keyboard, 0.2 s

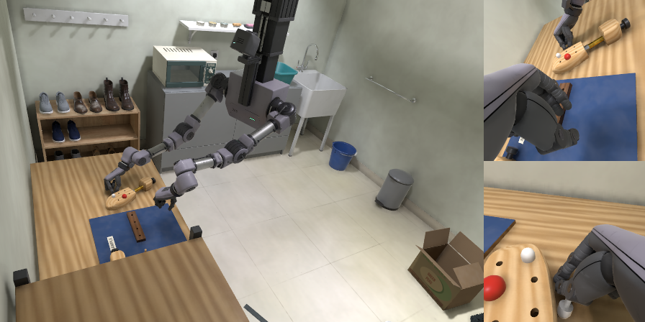R -458 1185 1346, 19 86 -47, -93 1 -36, 0, tips 13 40 123, 20 48 125, 5 44 69, -11 41 62, -27 38 56. L -164 1058 1166, 1 100 0, 92 -1 -38, 29, tips 15 -25 124, 22 -69 125, 5 -69 125, -11 -40 66, -27 -38 60. Base. Camera 1200, 10 54 84, 98 -18 0

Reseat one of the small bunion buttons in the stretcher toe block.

R> thumb -1 -4 2 index 0 5 2 little 0 1 0
